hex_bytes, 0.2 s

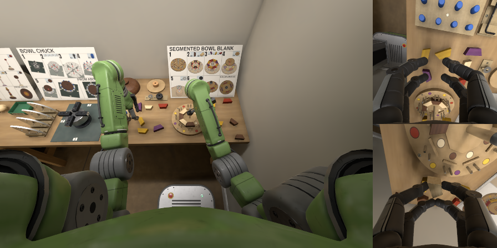R 126 615 407, 34 92 18, -37 -4 93, 19, tips 18 -16 146, 18 19 146, -18 6 142, -18 -6 143. L -265 572 383, 0 100 0, -16 0 99, 26, tips 18 21 146, 18 -21 146, -18 -20 146, -18 21 147. Base. Head 0 60. Camera 708, 0 87 49, 100 0 0

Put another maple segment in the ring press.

9A381776C749801619F73800800800800800800800800800800800800800800800800800800CAE800800800800800800800800800800800800800800800800800
